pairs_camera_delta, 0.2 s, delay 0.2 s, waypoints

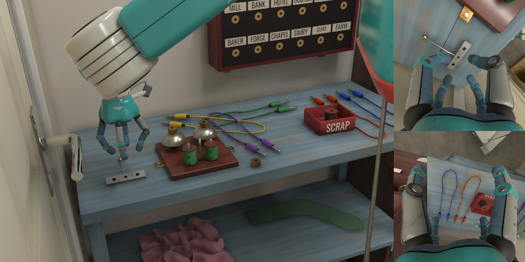R 528 -157 999, 5 89 45, -97 -5 22, 126, tips 0 -73 123, 72 0 123, 0 72 123, -72 0 123. L -159 37 916, 7 89 45, 99 -11 6, 44, tips 0 29 124, 29 0 123, 0 -28 123, -29 0 123. Base. Camera 1324, -5 -89 -45

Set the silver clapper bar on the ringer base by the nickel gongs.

R: position x=+0 y=+0 z=+0 | L: position x=-7 y=+26 z=+12 rotation rx=-0.4 ry=-7.9 rz=-3.2 grip=-1 index index_x=+0 index_y=+0 index_z=-1 middle middle_x=+0 middle_y=+0 middle_z=+0 ring ring_x=+0 ring_y=+0 ring_z=-1 | base forward=-1 left=+0 turn_left=+0.0
